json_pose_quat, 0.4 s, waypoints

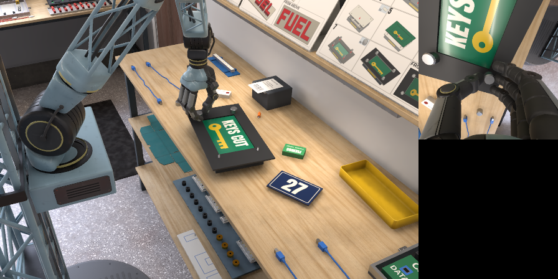R 531 209 80, 0 0 -100, -98 -20 0, 20, tips 0 -20 176, 30 17 177, 0 23 179, -30 15 177. Camera 98 -1019 869, 29 77 -57, 93 -37 -2
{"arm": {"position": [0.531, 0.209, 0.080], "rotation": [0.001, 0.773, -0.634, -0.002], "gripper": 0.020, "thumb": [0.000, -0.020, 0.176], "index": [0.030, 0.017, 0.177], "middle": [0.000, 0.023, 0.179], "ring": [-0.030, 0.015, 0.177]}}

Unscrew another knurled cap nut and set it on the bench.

{"arm": {"position": [0.530, 0.208, 0.086], "rotation": [0.001, 0.800, -0.599, -0.002], "gripper": 0.005, "thumb": [0.000, -0.018, 0.175], "index": [0.030, 0.019, 0.178], "middle": [0.000, 0.016, 0.177], "ring": [-0.030, 0.018, 0.178]}}
